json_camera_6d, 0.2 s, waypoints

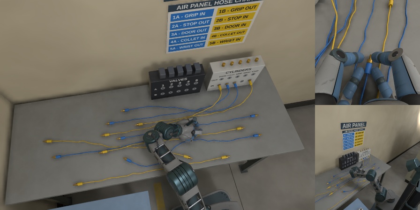R 205 130 1279, 67 5 74, -17 98 8, 27, tips 0 -23 158, 24 0 158, 0 24 158, -24 0 158. Base. Camera 1226, 1 -45 -89
{"arm": {"position": [0.205, 0.130, 1.279], "rotation": [0.724, 0.178, -0.667, -0.166, 0.983, 0.081], "gripper": 0.027, "thumb": [0.000, -0.023, 0.158], "index": [0.024, 0.000, 0.158], "middle": [0.000, 0.024, 0.158], "ring": [-0.024, 0.000, 0.158]}, "base": [0.000, 0.000, 0.000]}

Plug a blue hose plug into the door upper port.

{"arm": {"position": [0.205, 0.132, 1.283], "rotation": [0.724, 0.177, -0.667, -0.167, 0.983, 0.080], "gripper": 0.018, "thumb": [0.000, -0.017, 0.158], "index": [0.018, 0.000, 0.158], "middle": [0.000, 0.018, 0.158], "ring": [-0.019, 0.000, 0.158]}, "base": [0.000, 0.000, 0.000]}
